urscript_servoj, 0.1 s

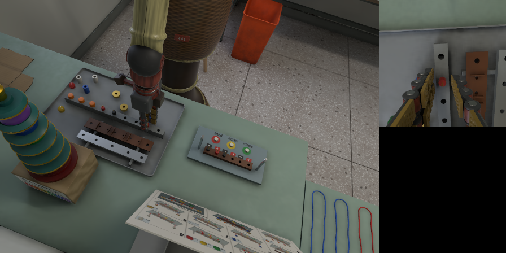R joints 8 33 37 85 0 24 -82, 585 -77 53, -1 0 -100, 96 -28 0, 28. Torso joints 340. Base. Camera 1016 -1 743, -53 8 -84, -6 99 13
servoj([0.1392, 0.5806, 0.6539, 1.4810, -0.0012, 0.4257, -1.4230])
rq_move(202)
set_torso([0.340])
set_base([0.000, 0.000, 0.0000])

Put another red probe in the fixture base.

rq_move(255)
